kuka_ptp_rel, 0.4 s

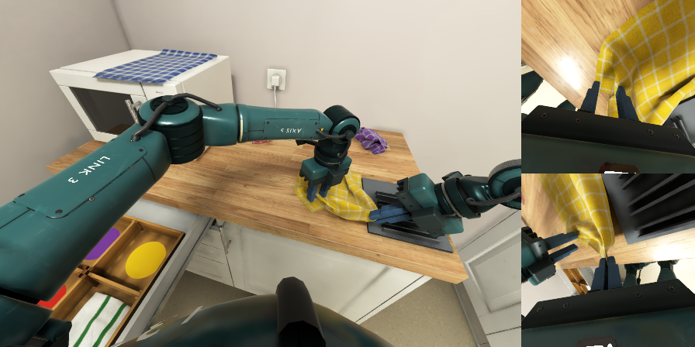R joints 82 78 -88 125 -80 53 -115, 400 -209 226, 23 54 -81, -32 -74 -59, 3. L joints 92 -5 -99 65 -84 83 -78, 481 -90 191, 0 1 -100, 54 -84 -1, 30. Torso joints 410. Base. Head 8 42. Camera 112 12 585, 73 10 -67, 14 -99 0

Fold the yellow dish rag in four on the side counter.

R: PTP_REL {A1 -0.03, A2 0.01, A3 0.00, A4 -0.06, A5 0.06, A6 -0.01, A7 -0.10}
R: GRIP(5.7)
L: PTP_REL {A1 -1.44, A2 1.90, A3 -1.41, A4 5.47, A5 -1.62, A6 -2.16, A7 3.70}
L: GRIP(26.5)
